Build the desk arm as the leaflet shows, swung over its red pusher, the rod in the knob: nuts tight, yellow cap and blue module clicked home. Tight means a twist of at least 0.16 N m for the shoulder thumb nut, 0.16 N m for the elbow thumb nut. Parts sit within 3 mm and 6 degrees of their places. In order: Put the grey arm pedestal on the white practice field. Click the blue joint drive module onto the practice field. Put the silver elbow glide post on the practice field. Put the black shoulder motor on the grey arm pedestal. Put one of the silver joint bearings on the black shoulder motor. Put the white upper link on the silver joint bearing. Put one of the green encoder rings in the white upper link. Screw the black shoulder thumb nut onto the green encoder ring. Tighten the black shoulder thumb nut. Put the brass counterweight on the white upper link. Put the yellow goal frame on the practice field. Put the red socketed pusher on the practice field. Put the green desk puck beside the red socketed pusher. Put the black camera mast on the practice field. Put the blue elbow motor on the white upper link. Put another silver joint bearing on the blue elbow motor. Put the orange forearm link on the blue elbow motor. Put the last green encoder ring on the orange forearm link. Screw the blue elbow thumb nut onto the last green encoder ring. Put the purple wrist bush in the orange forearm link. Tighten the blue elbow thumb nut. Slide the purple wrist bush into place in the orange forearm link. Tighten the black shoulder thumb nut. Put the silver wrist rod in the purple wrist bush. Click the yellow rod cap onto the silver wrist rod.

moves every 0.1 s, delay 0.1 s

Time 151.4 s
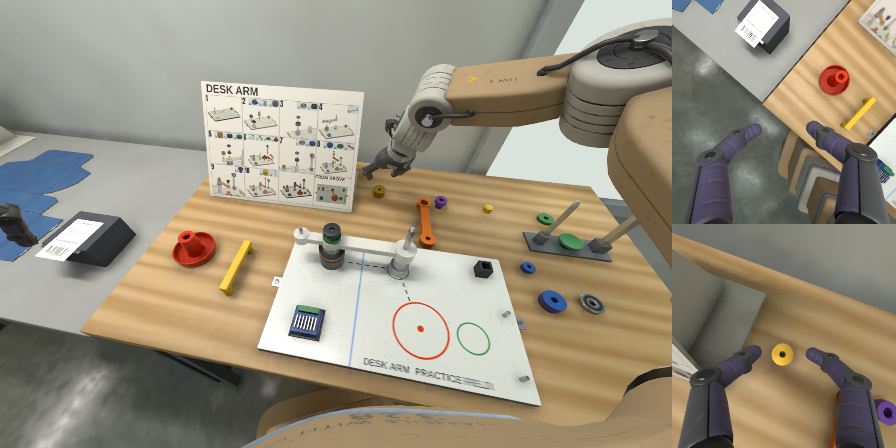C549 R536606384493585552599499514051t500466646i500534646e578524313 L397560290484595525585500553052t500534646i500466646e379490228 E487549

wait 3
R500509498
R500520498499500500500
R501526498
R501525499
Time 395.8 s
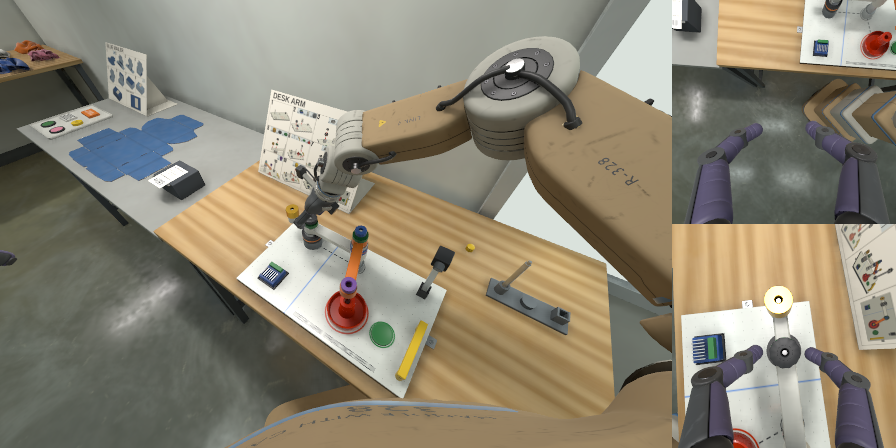C549 R487619357468590530569500572043t500470646i500530646e552528312 L397559291514595527589500453050t500534646i500467647e369503224 E487549

Rt500505500i500495500
Rt500505500i500496500
Rt500505500i500496500
Rt500505500i500496500
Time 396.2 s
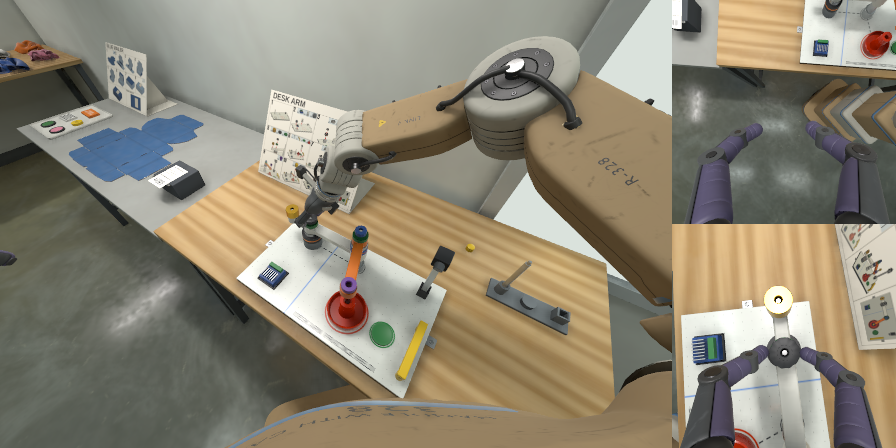C549 R487619357468590530569500572034t500475646i500526646e552528312 L397559291514595526589500453050t500534646i500467647e369503224 E487549

Rt500501500i500499500
Rt500510496i500485495
Rt500520492i500470488
Rt500527488i500461480
hold
Rt500527488i500462481
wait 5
R501497499
hold
hold
R501497498500506500500
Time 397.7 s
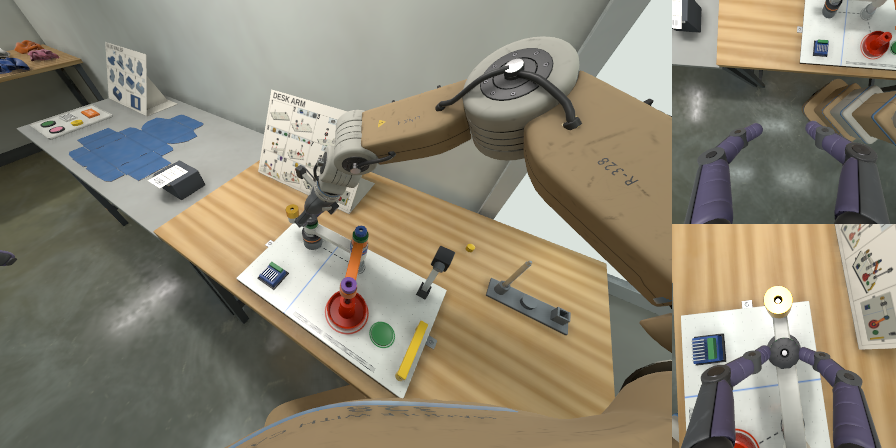C549 R487619357469590530569500572028t500478645i500523646e552528312 L397559291514595526589500453050t500534646i500467647e369503224 E487549

R501497498500513500500
R500498498500517500500
R501498498501516500500
R501498498501511500500
